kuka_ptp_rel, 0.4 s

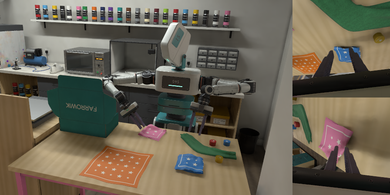R joints 64 74 -74 117 -67 60 31, 379 -179 41, -1 65 -76, 1 -76 -65, 20. L joints 107 53 -100 114 -99 68 -120, 529 185 132, 45 -16 -88, 11 99 -12, 50. Torso joints 324. Base. Camera 1812 224 747, -92 -24 -32, -27 96 4

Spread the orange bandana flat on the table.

R: PTP_REL {A1 8.44, A2 -4.21, A3 1.66, A4 1.17, A5 -6.45, A6 12.17, A7 12.67}
R: GRIP(30.3)
